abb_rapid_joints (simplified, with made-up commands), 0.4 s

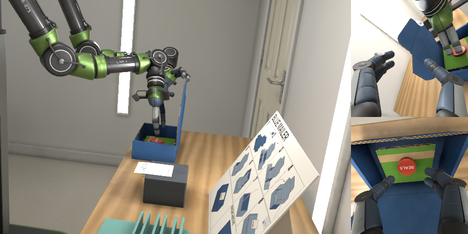R joints -33 24 71 -39 -108 -63, 567 5 86, 16 2 -99, -2 100 2, 63, tips 0 -41 145, 12 39 147, -12 39 147. L joints 18 16 80 55 -108 -50, 611 157 215, 46 -88 -7, -54 -21 -82, 63, tips 0 41 145, 12 -39 147, -12 -40 147. Torso joints 697. Base. Camera 722 -1307 503, -7 96 -27, 99 10 9
T_ROB_R: MoveAbsJ [-33.0,24.4,71.3,-38.6,-107.7,-62.7], v10, fine, tool0;
T_ROB_R: g_MoveTo 62.7;
T_ROB_R: Set_thumb [0.0,-40.5,145.2];
T_ROB_R: Set_index [11.5,39.2,146.6];
T_ROB_R: Set_middle [-11.5,39.2,146.7];
T_ROB_L: MoveAbsJ [17.7,16.2,80.4,54.8,-107.6,-50.0], v10, fine, tool0;
T_ROB_L: g_MoveTo 62.9;
T_ROB_L: Set_thumb [0.0,40.7,145.3];
T_ROB_L: Set_index [11.5,-39.2,146.7];
T_ROB_L: Set_middle [-11.5,-39.6,146.6];
Set_torso [697.2];
Set_base [0.0,0.0,0.0];

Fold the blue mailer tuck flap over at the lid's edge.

T_ROB_R: MoveAbsJ [-43.5,5.9,88.7,-53.8,-95.1,-34.8], v200, fine, tool0;
T_ROB_R: g_MoveTo 62.8;
T_ROB_R: Set_thumb [0.0,-40.3,145.2];
T_ROB_R: Set_index [11.5,39.6,146.6];
T_ROB_R: Set_middle [-11.5,39.0,146.7];
T_ROB_L: MoveAbsJ [17.7,16.2,80.3,54.7,-107.5,-50.0], v10, fine, tool0;
T_ROB_L: g_MoveTo 63.5;
T_ROB_L: Set_thumb [0.0,40.6,145.4];
T_ROB_L: Set_index [11.5,-39.5,146.7];
T_ROB_L: Set_middle [-11.5,-40.0,146.8];
